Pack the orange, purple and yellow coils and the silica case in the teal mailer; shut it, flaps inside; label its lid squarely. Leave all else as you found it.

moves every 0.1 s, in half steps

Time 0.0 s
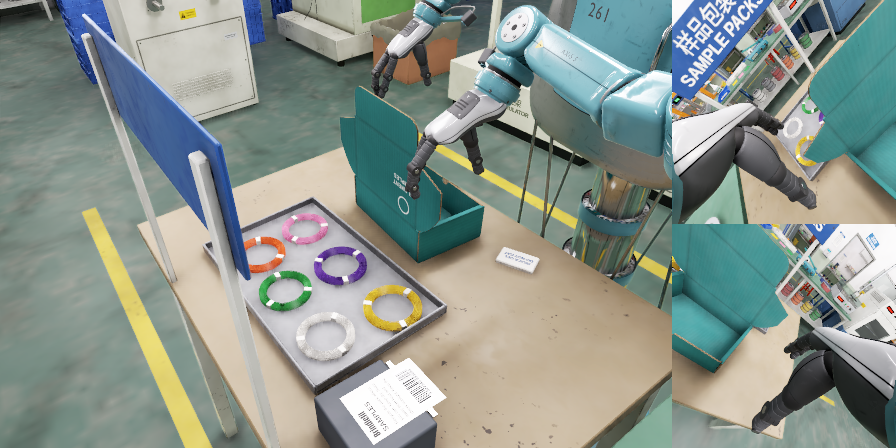C538 R532614517500600500407500463096t515488623i521606624m504606625e611571570 L535608414500600500593500537096t515512623i521394624m504394625e587563355

Lm500501500
L508498487500506500500t500494501i500506501m500506500
L518496466500516500500t500489501i500511501m500512500
L530492441500526500500t500489501i500512501m500512500
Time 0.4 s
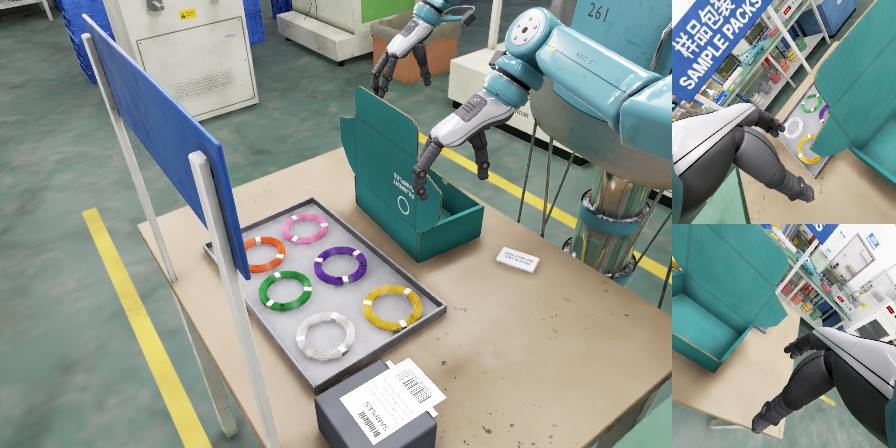C538 R531614517500600500407500463096t515488623i521606624m504606625e611571570 L538608410500600500596500529086t515504624i521403626m504402625e589562351

L538490426500532500500t500488500i500512500m500512500
L542490421500534500500t500488500i500511500m500511500e584464410
L542490421500536500500t500490500i500505500m500503500
L542490421500536498500t500498500i500501500m500501500
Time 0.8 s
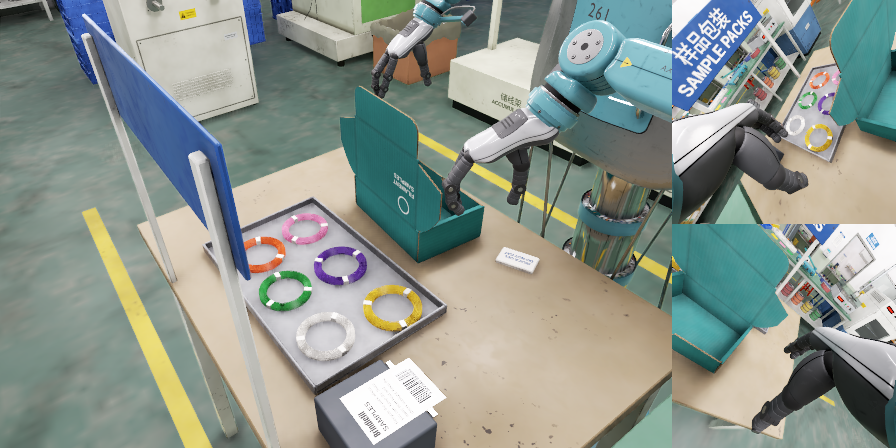C538 R531614517500600500407500463096t515488623i521606624m504606625e611571570 L547605393499600500600501504063t515491624i521414626m504412625e607555333

L542490421500536498500t500497500i500502500m500502500
L542490421500536500500t500485499i500511499m500507499
L540490420500536500500t500499500i500502500m500502500
L542490421500536498500m500501500
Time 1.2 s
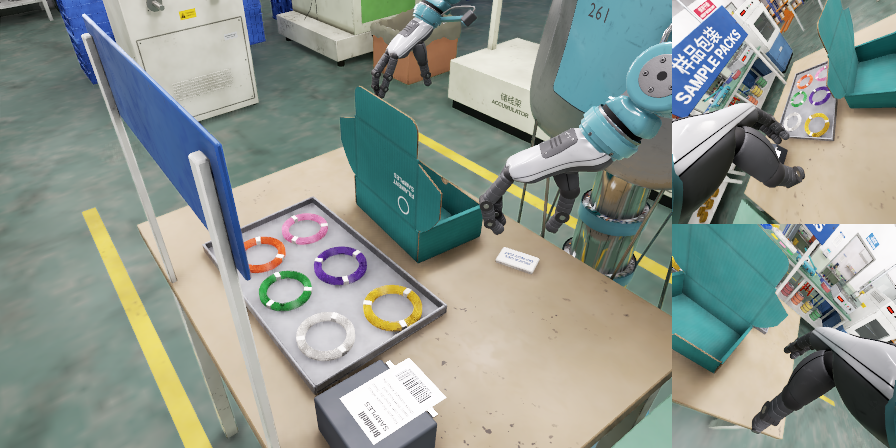C538 R532614517500600500407500463096t515488623i521606624m504606625e611571570 L556603376500600500597500477053t515485624i521419625m504416625e630547322

L543490419500536498500
L535492428500532500500
L527494445500526500500
L516496468500516500500
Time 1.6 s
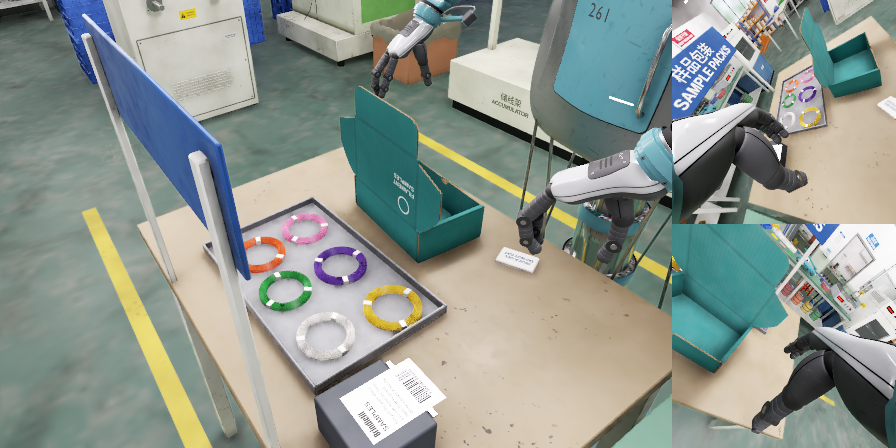C538 R532614517500600500407500463096t515488623i521606624m504606625e611571570 L563602362500600500591500458059t515490624i521416626m504416625e647540319

L506498487500508500500
hold
hold
hold
B499496502
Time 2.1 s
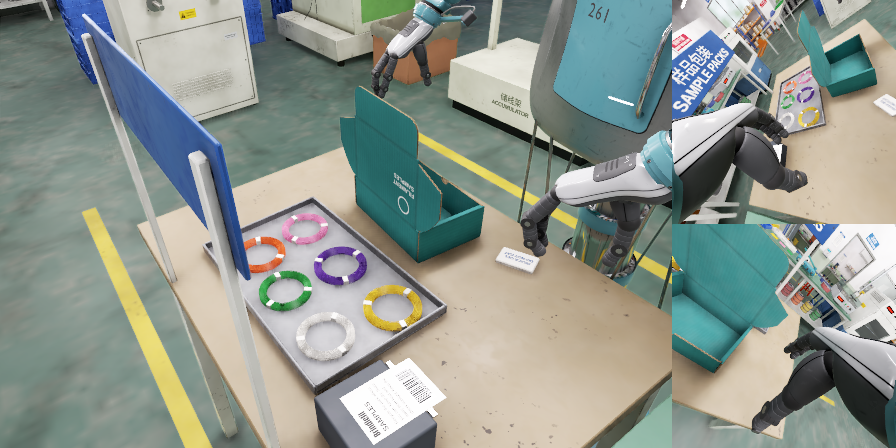C538 R532614517500600500407500463096t515488623i521606624m504606625e611571570 L563601361500600500590500456059t515490624i521416626m504416625e648539319

B497486508
B495473515
B493460521
B492450527
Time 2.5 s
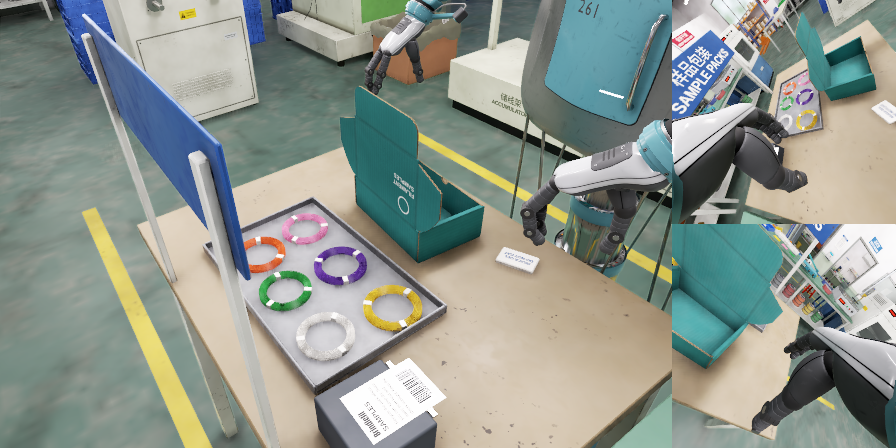C538 R527614523500600500409500459096t515488623i521606624m504606625e604571580 L565602369500600500591501459059t515490624i521416626m504416625e651539331

B491444531
B490442532
B490443531
B491446529
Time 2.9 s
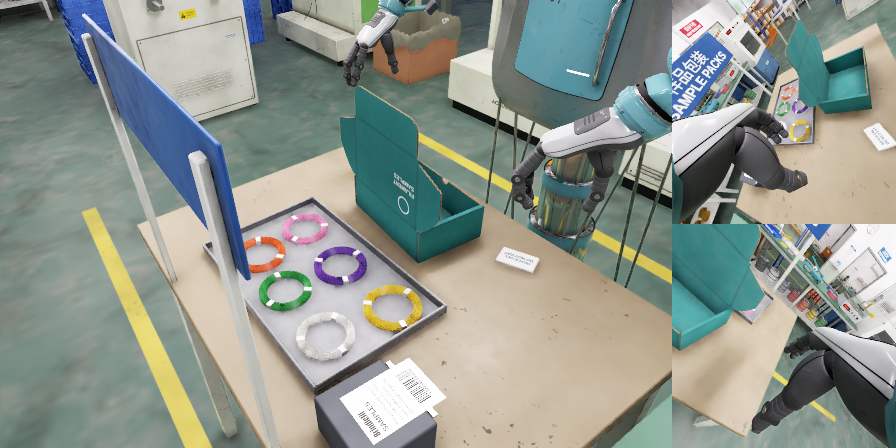C538 R516614536500600500412500452096t515488623i521606624m504606625e586571602 L567601386500600500594500467059t515490624i521416626m504416625e657539359

B492453526
B494464520
B496477513
B498490506
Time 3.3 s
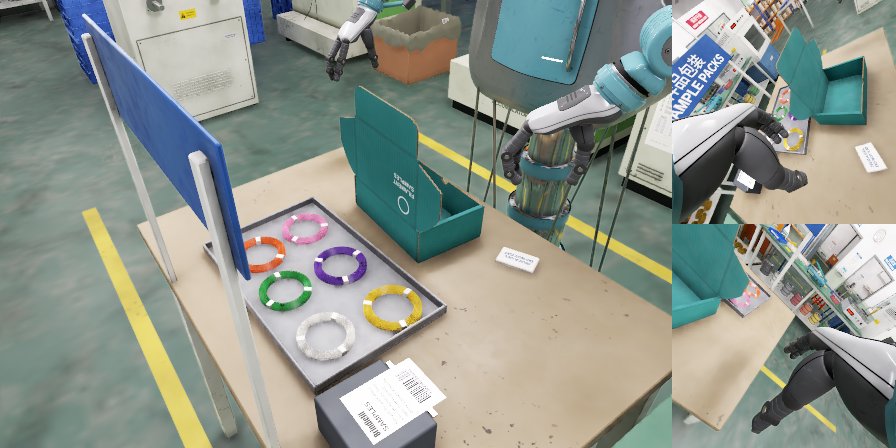C538 R505614548500600500416500445096t515488623i521606624m504606625e573571616 L567601402500600500597500475059t515490624i521416626m504416625e659539377

hold
hold
hold
hold
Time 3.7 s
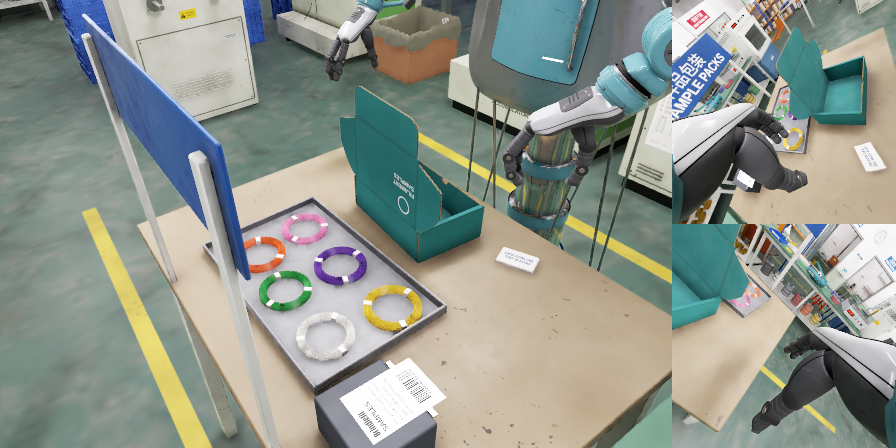C538 R506614547500600500417500445096t515488623i521606624m504606625e572571616 L568602401500600500597500475059t515490624i521416626m504416625e660539378

hold
hold
hold
R500502500 L500502500
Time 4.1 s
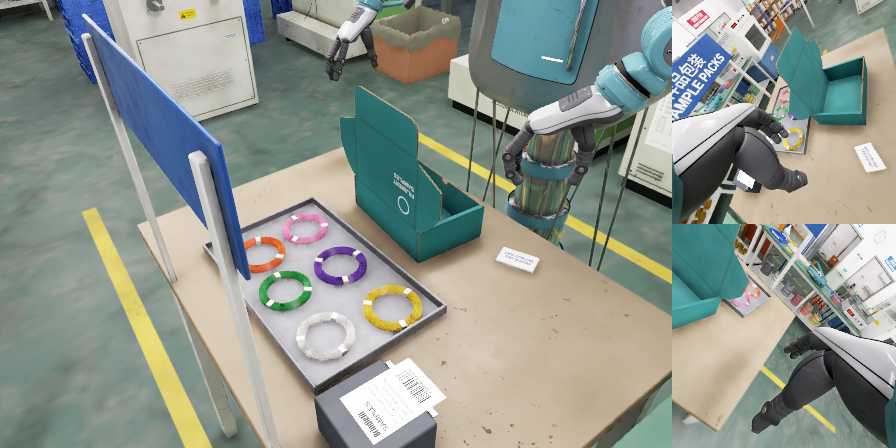C538 R506614547500600500417500445096t515488623i521606624m504606625e572571616 L568601402500600500597500475059t515490624i521416626m504416625e660539378

R500514500e504522493 L500514500e502524501
R500530500e508544490 L500532500e504550501
R500546500e508556488 L500546500e502566501
R500554500e510558489 L498554499e502568501
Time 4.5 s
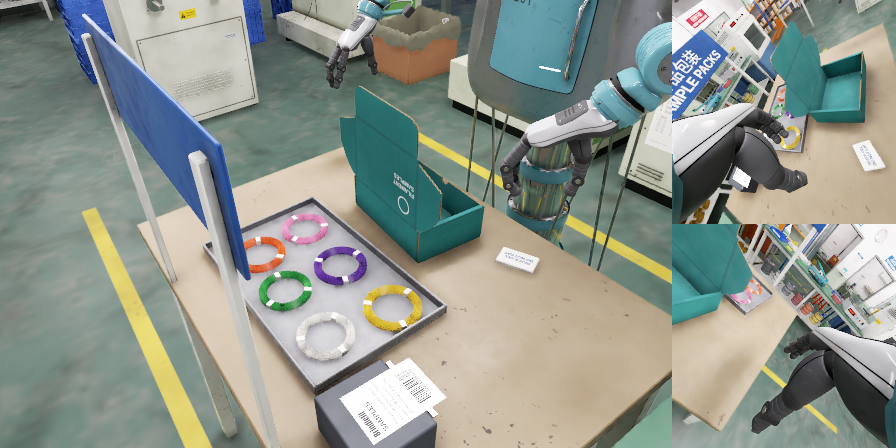C538 R506618547500600500417500445096t515488623i521606624m504606625e574579614 L568606402500600500597500475059t515490624i521416626m504416625e660548378

R500556500e510558489 L500556500e502566501
R500550500e508554490 L500550500e502560501
R498546499e509556486 L500546500e502558501
R497542501e510560482 L500540500e502554501
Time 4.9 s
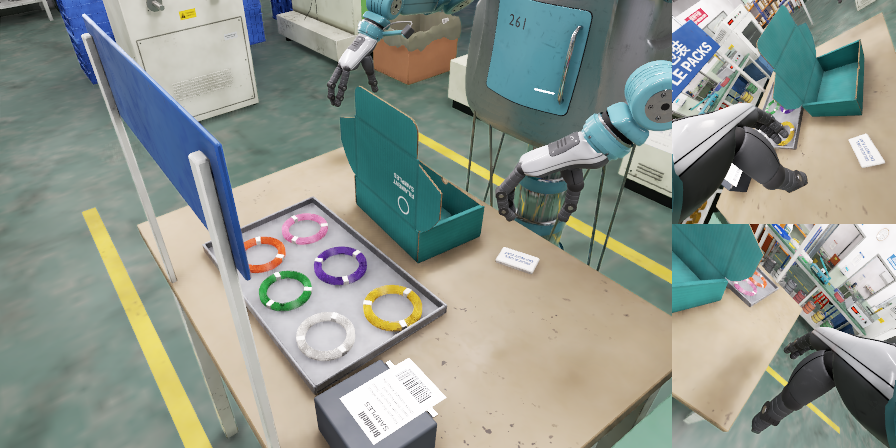C538 R506630547500600500417500445096t515488623i521606624m504606625e576591612 L568618402500600500597500475059t515490624i521416626m504416625e660562378

R497532501501500498500e504552489 L502530501e503550499
R500516500e498528495 Le502532501
hold
hold
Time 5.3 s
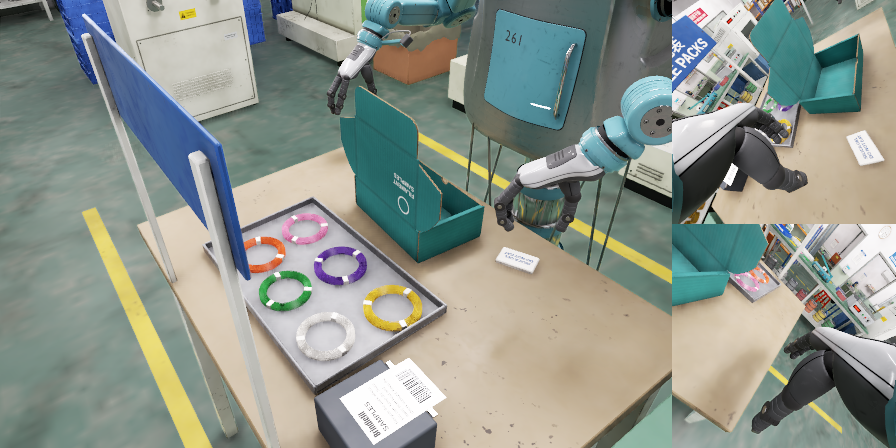C538 R505635547501600500417501445096t515488623i521606624m504606625e576598610 L568622402500600500597500475059t515490624i521416626m504416625e661568378

L500502500
hold
R497502497t500502501i500498501m500498500
R484500480500496500500t500507501i500493501m500492500
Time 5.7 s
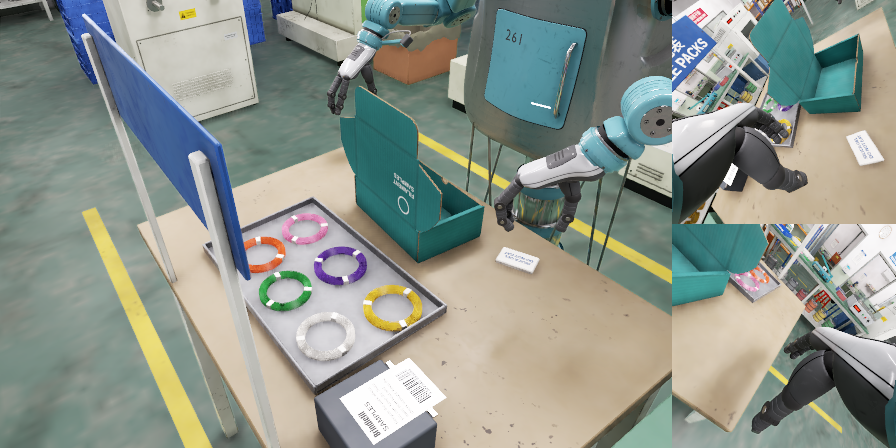C538 R505635547501600500417501445096t515488623i521605624m504606625e576598610 L568622402500600500597500475059t515490624i521416626m504416625e661568378

R469500455500490500500t500511501i500489501m500488500
R454500431499488502500t500512501i500487500m500488500
R446502416499486502500t500512500i500489500m500488500
R446504410500486500500t500512500i500489500m500488500
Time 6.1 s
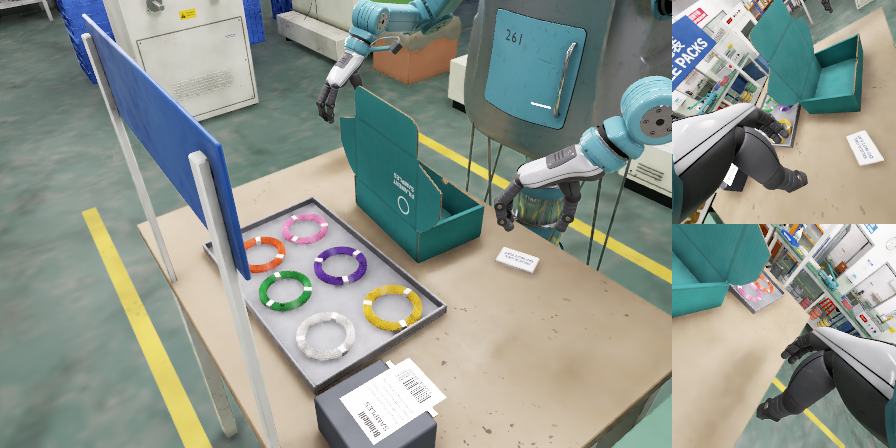C538 R496636534500600500421500438074t515502625i521590625m504592625e557601606 L568623402500600500597500475059t515490624i521416626m504416625e661568378

R449506408500486500500t500511500i500488500m500488500
R450508407499486502500t500512500i500489500m500488500
R450506405497484501500t500511500i500488500m500488500e426532420
R450504405497482501500t500510500i500495500m500493500
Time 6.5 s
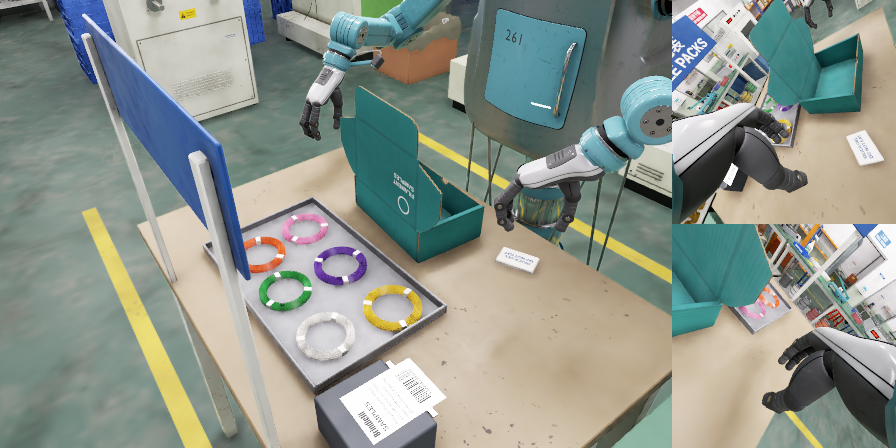C538 R485637514500600501428501430046t515516625i521576626m504577625e537606592 L568623402500600500597500475059t515490624i521416626m504416625e661569378

R448500406497480501500t500507500i500494500m500495500
R445496407497480501500t500503500m500497500
R447496408497478501500m500498500
R450500407497476501500t501510498i500492499m500495499
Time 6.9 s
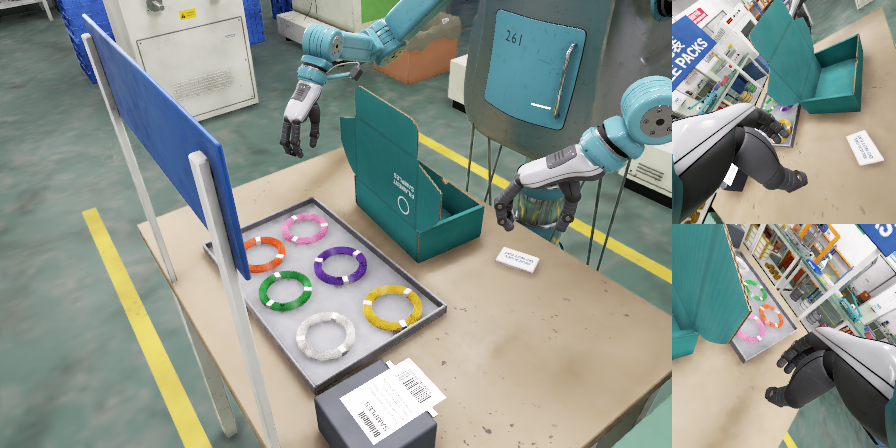C538 R475637497500600501438500422034t515522625i521571626m504572625e524608573 L568622402500600500597500475059t515490624i521416626m504416625e661569378

R450504405497478501500t500501500i500499500m500499500
R455510404497480501500i500501500
R459516404499482502500
R463524403497484501500
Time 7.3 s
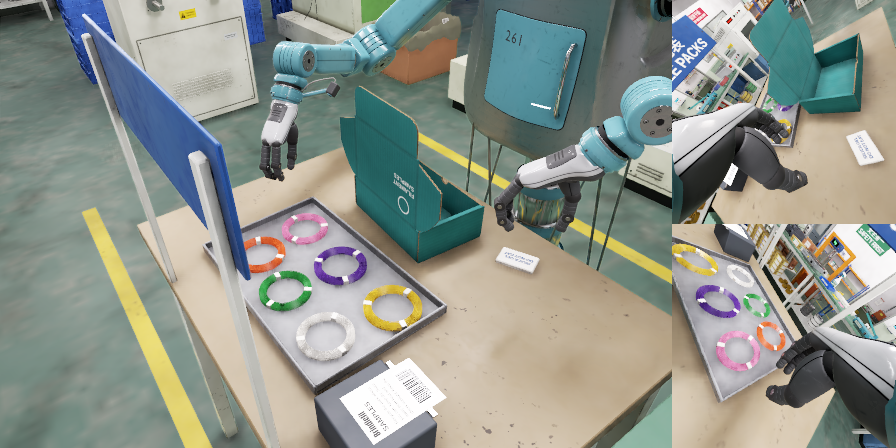C538 R464639475499600500453500412031t515524624i521570625m504570625e516605553 L568623402500600500597500475059t515490624i521416626m504416625e661569378

R468530402498484499500
R470538403498484499500
R472542408497484501500
R480544430497486501500
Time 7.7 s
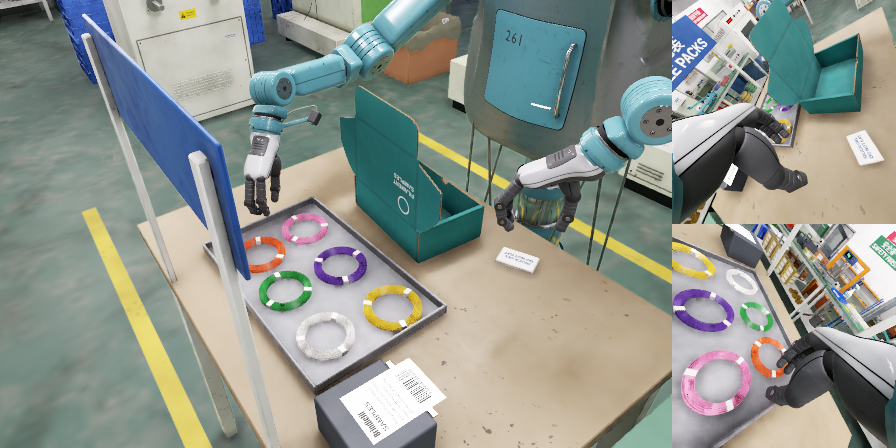C538 R457646454500600499464499407032t515523625i521570625m504570625e512598530 L568623402500600500597500475059t515490624i521416626m504416625e661569378

R490542454497488501500
R497528478497492501500
hold
hold
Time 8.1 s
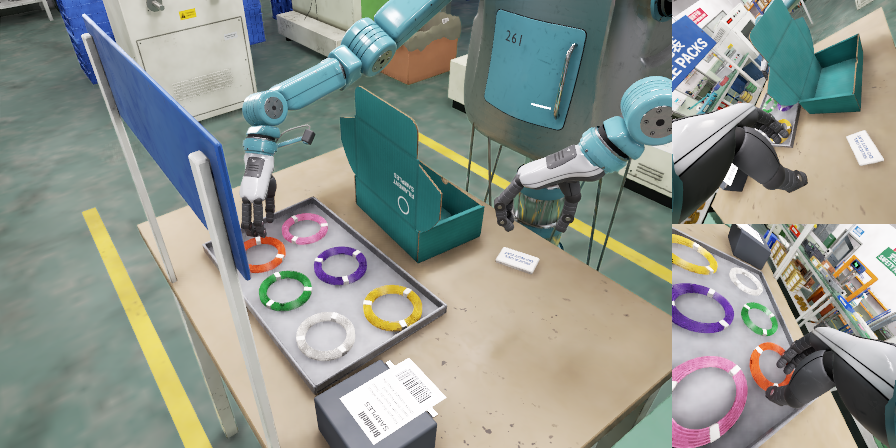C538 R455651448500600498470498405032t515523625i521570625m504570625e512592520 L568623402500600500597500475059t515490624i521416626m504416625e661569378

hold
R500502500
R500504500
R504514501
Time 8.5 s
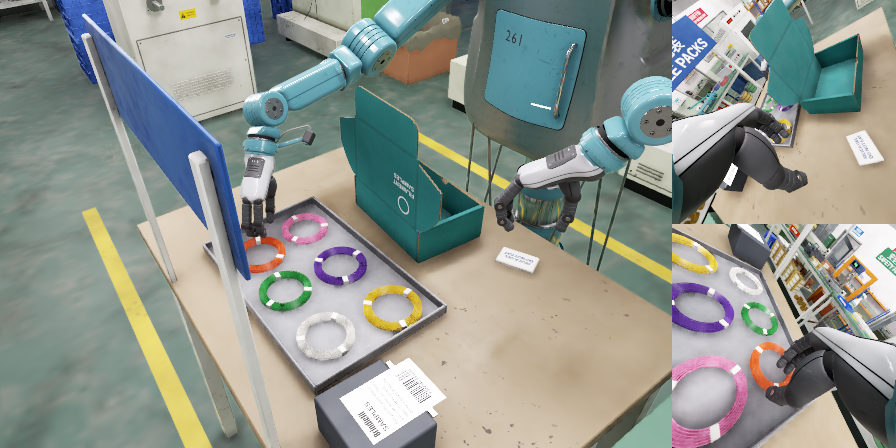C538 R455652448499600498469498405032t515523625i521570625m504570625e513593520 L568623402500600500597500475059t515490624i521416626m504416625e661569378

R506526502
R506530502
R504526501
R502522501
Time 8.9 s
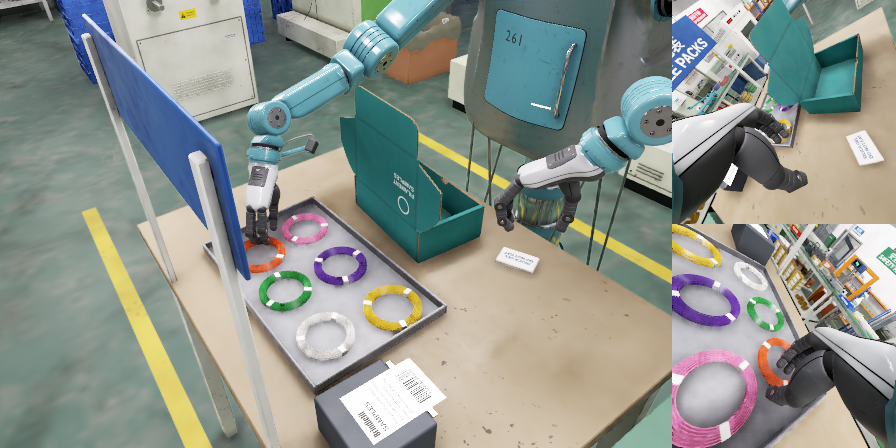C538 R457657449499600498469498405032t515523625i521570625m504570625e514593519 L568623402500600500597500475059t515490624i521416626m504416625e661569378

R500520500
R501512498
hold
hold
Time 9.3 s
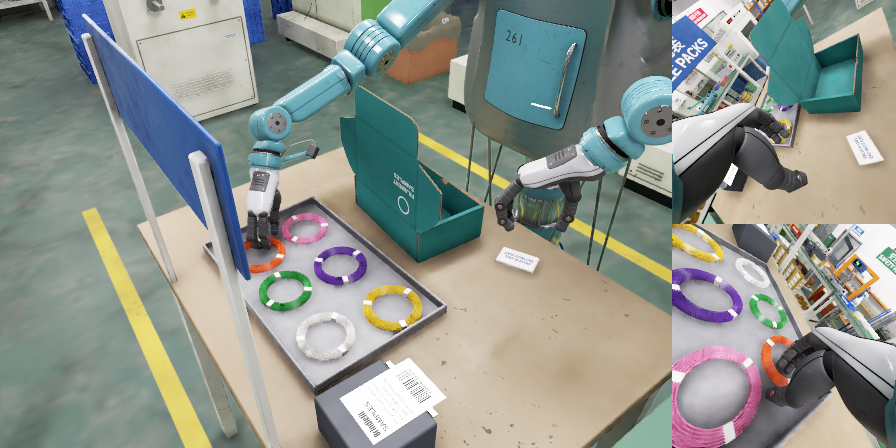C538 R457659448499600498469498405033t515522625i521570625m504570625e514592517 L568623402500600500597500475059t515490624i521416626m504416625e661569378

Rt500504500i500498500m500498500
Rt500506500i500495500m500495500
Ri500495500m500495500
Rt500506500i500495500m500495500
Rt500506500i500495500m500495500
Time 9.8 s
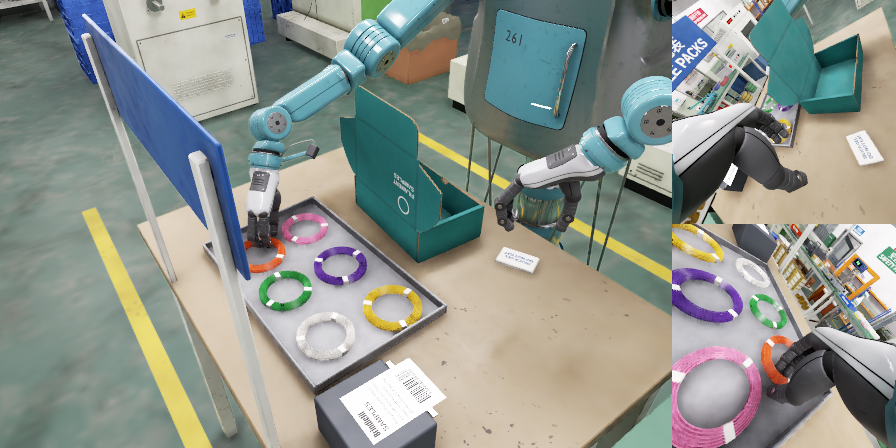C538 R457659448499600498469498405023t515527625i521564625m504564625e514592517 L568623402500600500597500475059t515490624i521416626m504416625e661569378

Rt500506500i500495500m500495500
Rt500507499i500494500m500495500
Rt500507499i500494500m500495500
Rt500507500i500494500m500495500
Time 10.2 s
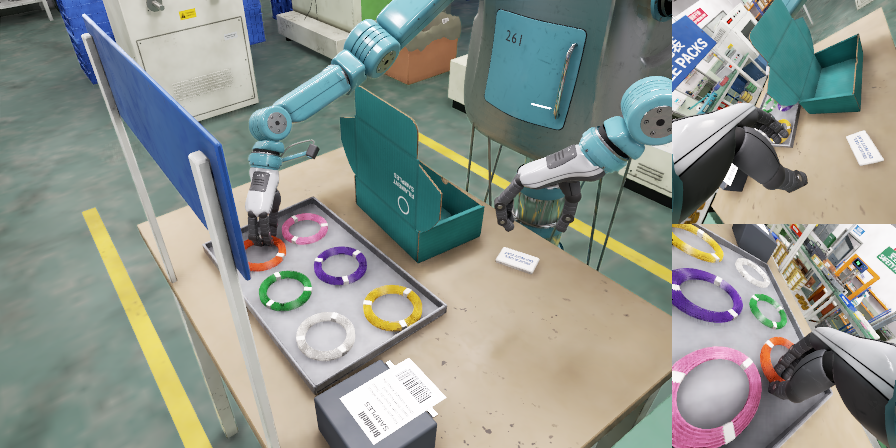C538 R457659448499600498469498405013t515531625i521559626m504560626e514592517 L568623402500600500597500475059t515490624i521416626m504416625e661569378

Rt500502500i500497500m500499500
Rt501507498i500497499m500498499
Rt501512496i500494497m500497498
Rt502516494i499492496m500495497
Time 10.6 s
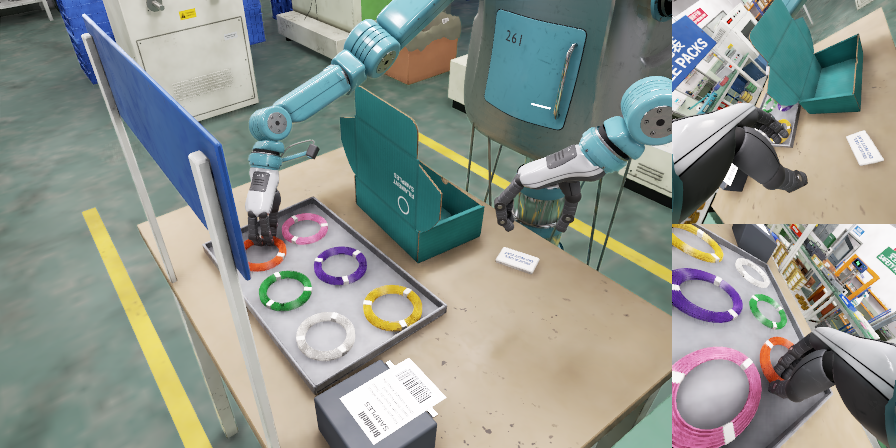C538 R457659448499600498469498405011t515532625i521557626m504559626e514592517 L568623402500600500597500475059t515490624i521416626m504416625e661569378

Rt502515495
Rt502515496i499491497m500494498
Rt501515496
hold
hold
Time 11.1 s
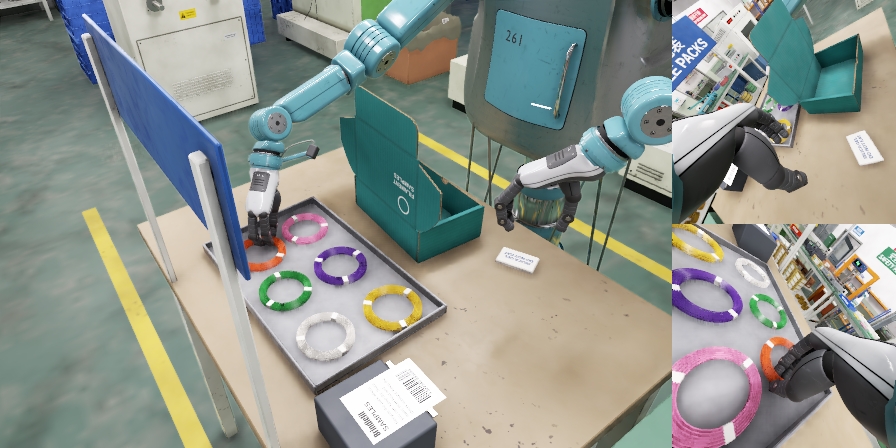C538 R457660448499600498469498405010t515533625i521557625m504558626e514592517 L568623402500600500597500475059t515490624i521416626m504416625e661569378

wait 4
R499502502
R499488502
R501470503
R501460503
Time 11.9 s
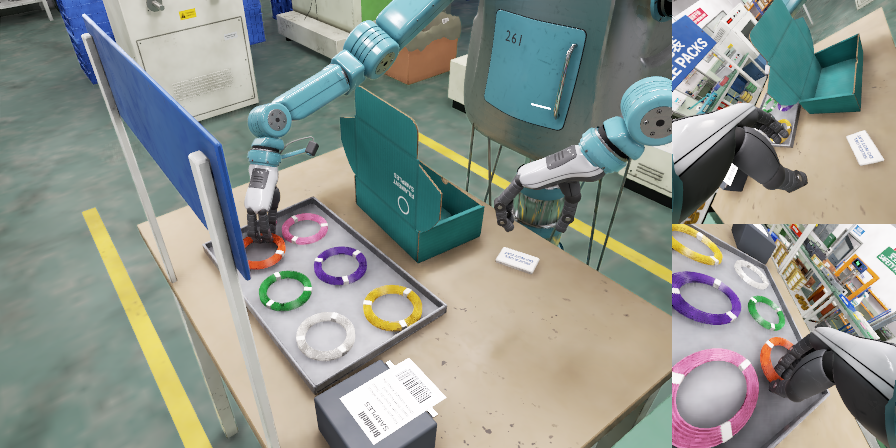C538 R457657448499600498469498405010t515533625i521557626m504559626e514594519 L568623402500600500597500475059t515490624i521416626m504416625e661569378

R500462500
R500478500
R500492500
hold
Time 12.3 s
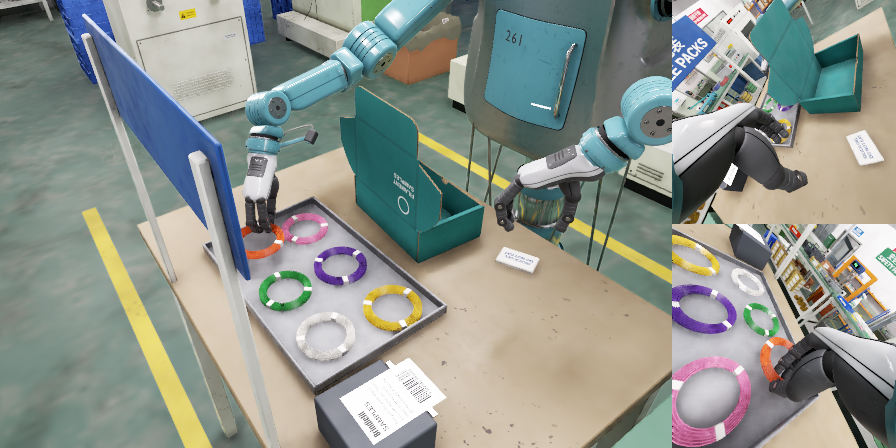C538 R457651449499600498469498405010t515533625i521557626m504559626e513595522 L568623402500600500597500475059t515490624i521416626m504416625e661569378

hold
R504468499500498500500 L490502499502506505500
R511434499500496500500 L479506495507512511500
R521410501500496500500 L468510493512516515500
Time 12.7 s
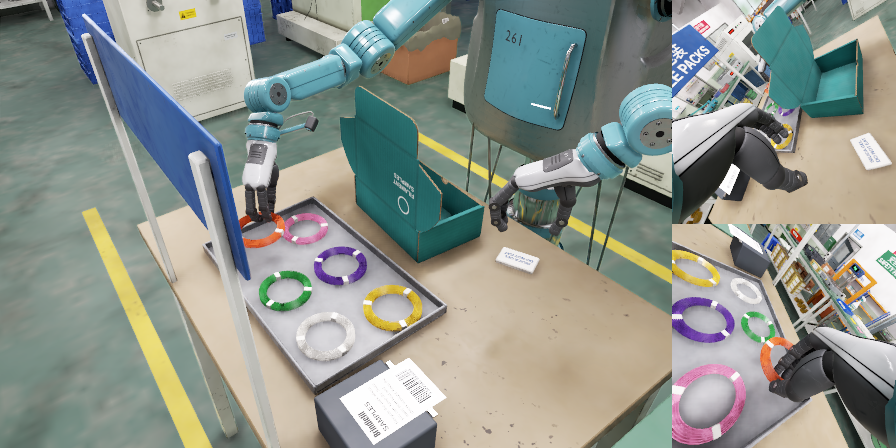C538 R458642449499600498471498404010t515533625i521557626m504559626e512595524 L565623401495600503595506469059t515490624i521416626m504416625e660570378

R533400503500496500500 L463514491513518517500
R546398503501494498500 L459514490514520520500
R554400504501494498500 L459512490514520520500
R559404506 L460512488512520519500
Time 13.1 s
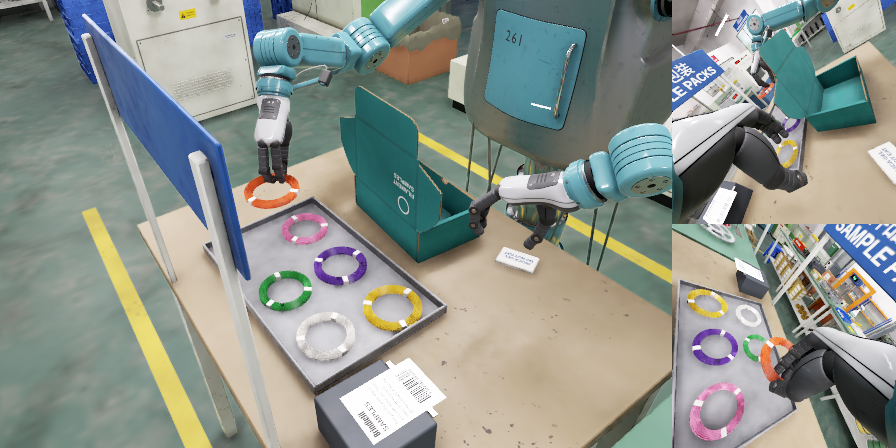C538 R468621449499600498474498403010t515533625i521557626m504559626e510595530 L556626400483597516588523458059t515490624i521416626m504416625e656575378

R563408507500496500500 L460512488512522519500
R569410509501496498500 L459512490514522520500
R573412508501496498500m501493497 L458510492514520520500
R576416511501496498500 L460510495512520521500
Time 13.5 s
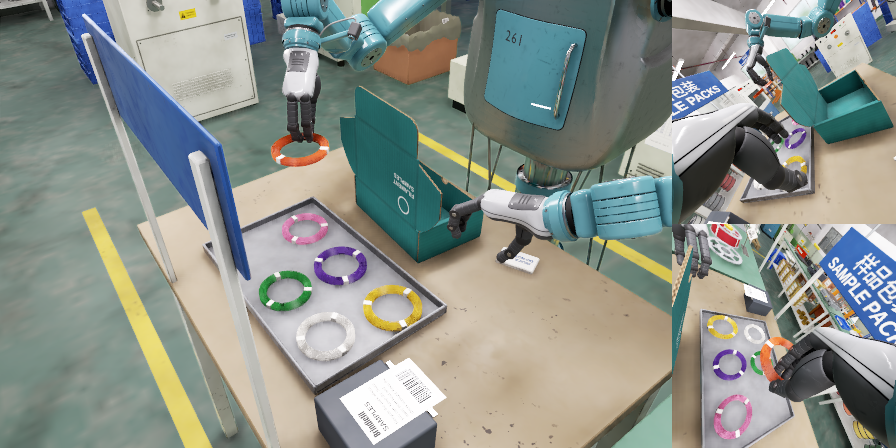C538 R481604451499600498476498403010t515533625i521557626m504559626e509593532 L548628398474592528578537449059t515490624i521416626m504416625e647585380

R580420515501496498500 L460512499512520521500
R583426518501496498500 L459514507512520519500
R586430519e489476496 L461516514512522519500
R593438524499496497500e477460511 L462514523514522520500
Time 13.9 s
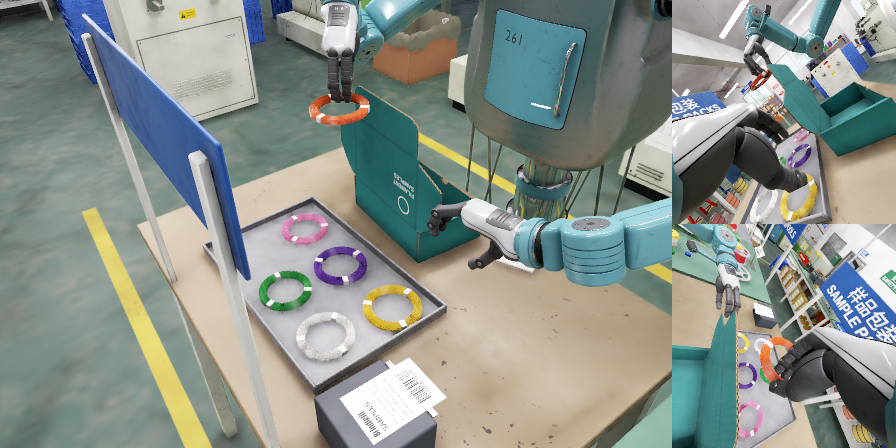C538 R501587455499600498479498402010t515533625i521557625m505559626e507590531 L538631401465583543560555442059t515490624i521416626m504416625e635594384

R597448527e469450521 L462516529514520520500
R601462532501498498500e471446524 L466516533512520519500
R605476534e473444523 L472514533511518517500
R604502536e478452526 L481510525510514514500
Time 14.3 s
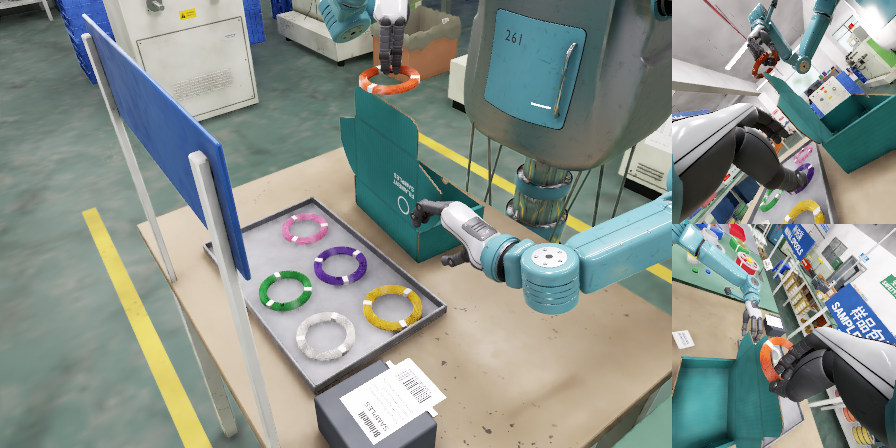C538 R520580461499600498480498402010t515533625i521557625m505559626e501579536 L531633407462575555545567441059t515490624i521416626m504416625e621600391

R598530534e489476520 L488508517507510511500
R580562525501502498500e504516512 L495504509502506505500
R560586516
R540602507501502498500
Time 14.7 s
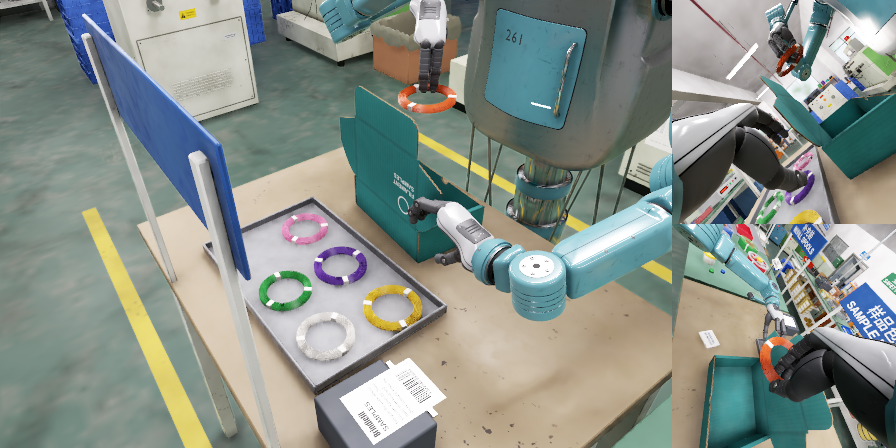C538 R538595467499600498479498402010t515533625i521557625m505559626e501581539 L530634410461571559539571441059t515490624i521416626m504416625e617601393

R523608500501502498500
R510612495501504498500
R501612492
R498612489498504499500e539560541 L500500500
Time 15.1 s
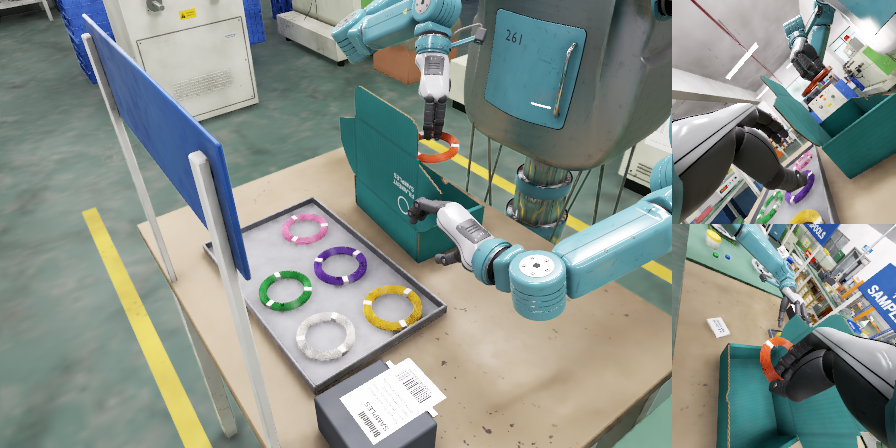C538 R540618466500600499476499403010t515533625i521557625m505559626e507595547 L530634410461571559539570441059t515490624i521416626m504416625e617601393

R494612487e540556537
R490612486499504502500e536544531
R487610487499504502500
R486608487500506500500
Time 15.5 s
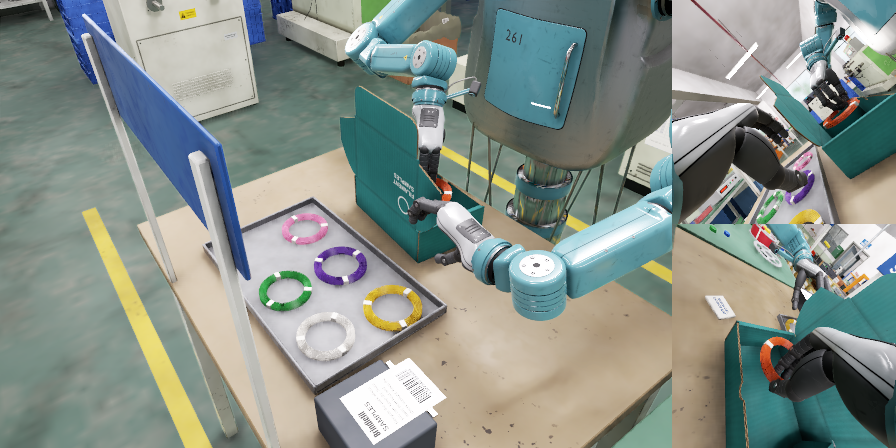C538 R538642463499600499473499404010t515533625i521557625m505559626e515605554 L530634410461571559539570441059t515490624i521416626m504416625e617601393

R486604487498506499500
R491580489498506499500
R496554494
R497536497
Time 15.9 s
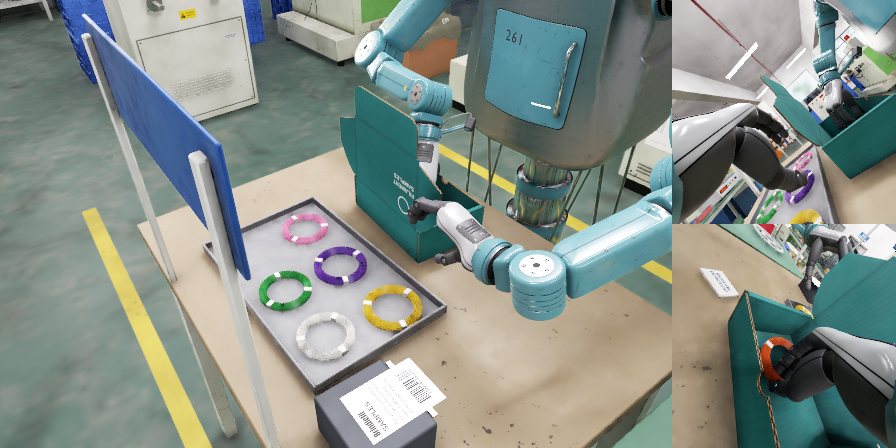C538 R537658462500600499470499405010t515533625i521557625m505559626e521610555 L530634410461571559539570441059t515490624i521416626m504416625e617601393

R498530499
R498524499
R499526502
R499528502
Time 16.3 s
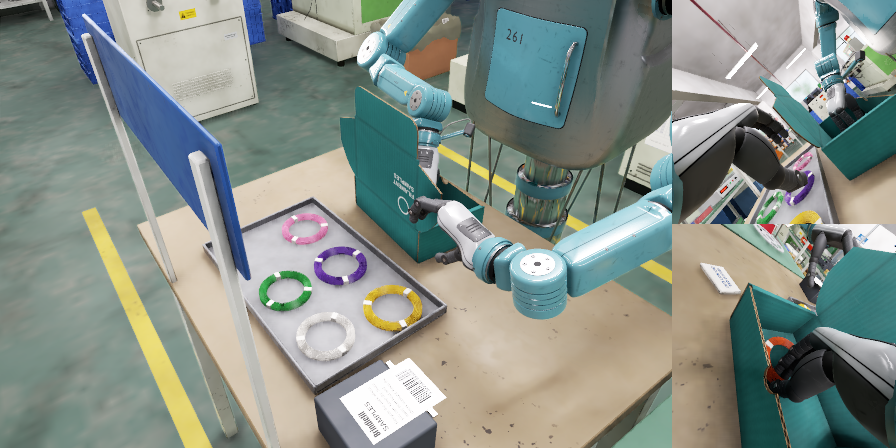C538 R536660461500600497470498405010t514532625i521556625m505558626e522611556 L530634410461571559539570440059t515490624i521416626m504416625e617601393

hold
hold
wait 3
L497502497
L496502494
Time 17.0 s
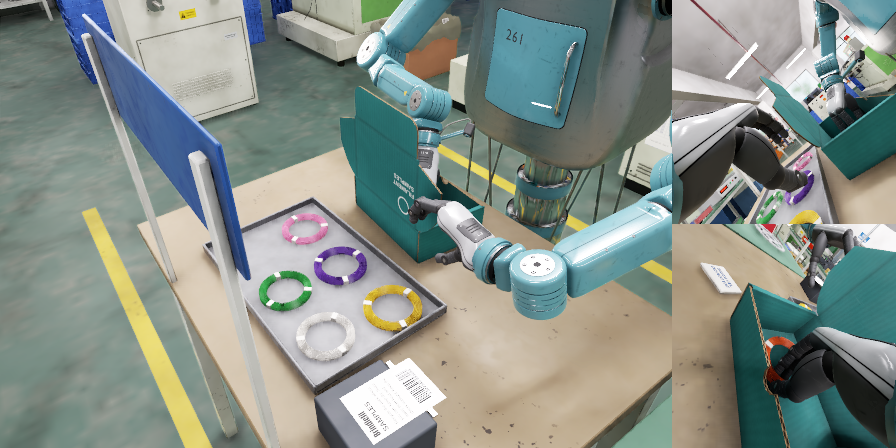C538 R536660461500600498470498405010t514532625i521556625m505558626e522611555 L530634410461571559539570441059t515490624i521416626m504416625e617601393

hold
hold
hold
R499526504 L522500503500498500500
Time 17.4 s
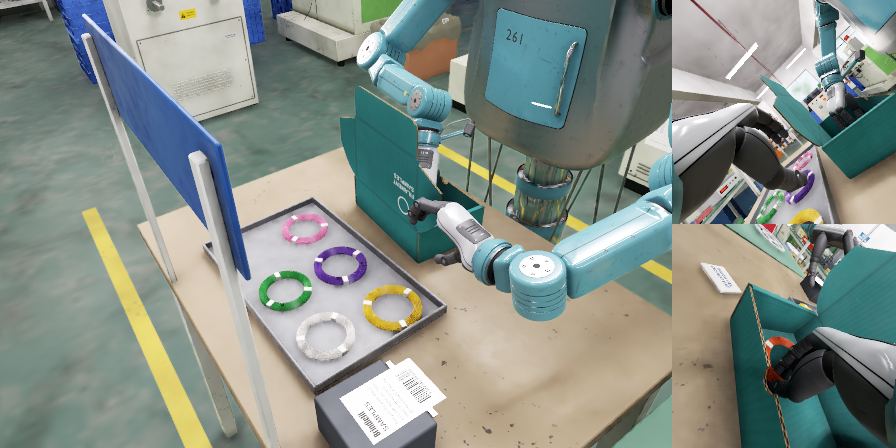C538 R536660461500600498470498405010t514532625i521556625m505558626e522611555 L530634409461571559539570441059t515490624i521416626m504416625e616601393

R499524504 L547500510500494500500
L559502518502490501500
L557500530502486501500e599508494
L548500544502484501500e596502497
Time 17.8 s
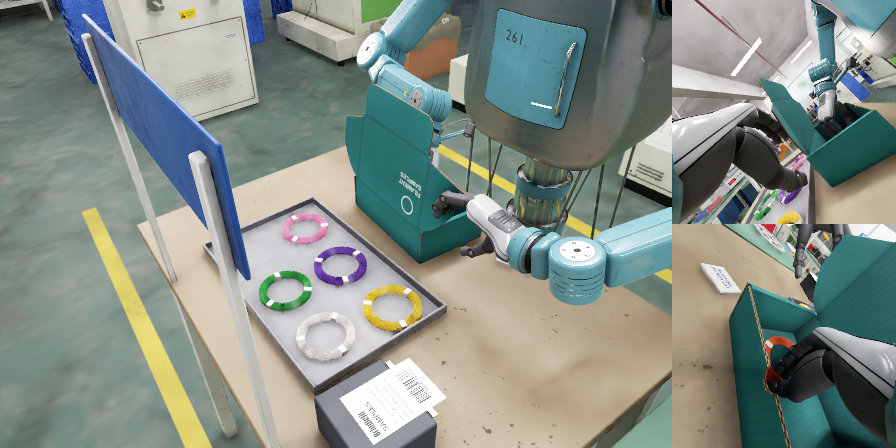C538 R537660461500600498470498405010t514532625i521556625m505558626e522611555 L542634414456571555544570444059t515490624i520417626m504416625e634603391

L538500555500482500500
L523496563502480501500
L506492568502480501500i502496500
L487490568502478501500
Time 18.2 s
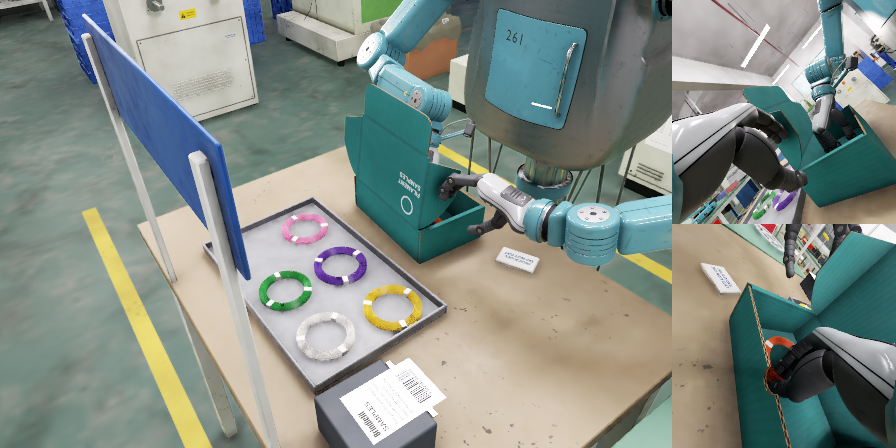C538 R537660461500600498470498405010t514533625i521556625m505558626e522611555 L546633427448571548552570452058t515490624i521418625m504416625e649604393

L475490561500476500500
L469492548500474500500i501496500
L472492533500474500500
L488496504500482500500i499500500
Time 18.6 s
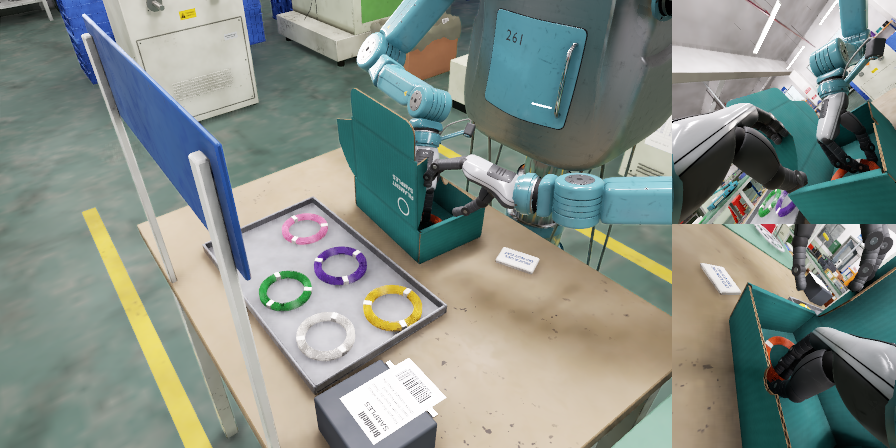C538 R537660461500600498470498405010t514533625i521556625m505558626e522611555 L541631436441571539560570461060t515490624i522414626m504417625e651605394

L507498475499490502500i499502500
L524500447m500499500e535492503
R498522506 L535502434500498500500e540486501
R498512506e499498502 L535502436e535486502
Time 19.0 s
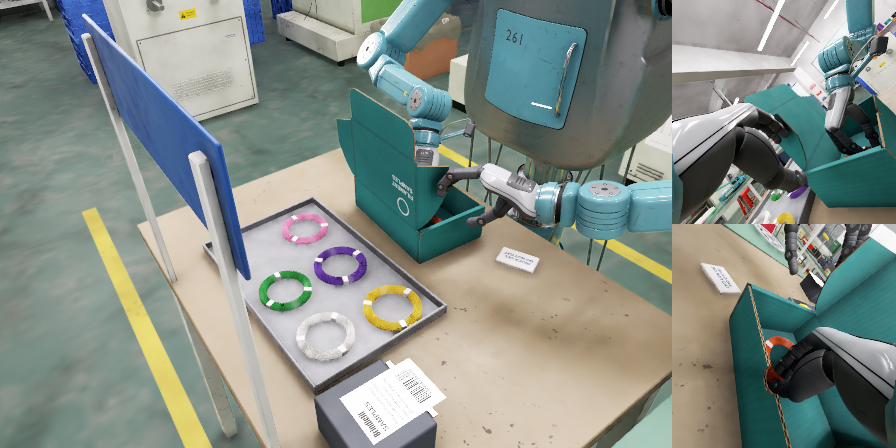C538 R537660461500600498470498405010t514533625i521556625m505558626e522611555 L546631425439571535561571464059t515490624i521416625m504416625e658603394

R498502506e495496502 L528502448e527490501
R499500504 L517500470
L506500489
Ri500491497m500494498
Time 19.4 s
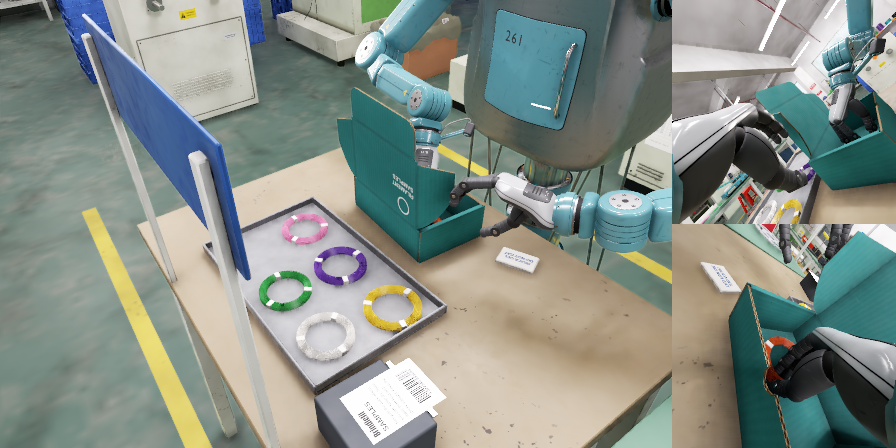C538 R536660462500600498470498405010t515533625i521556625m505558626e521611555 L549631419439571535561571464059t515490624i521416625m504416625e661601394

hold
hold
hold
L501502503
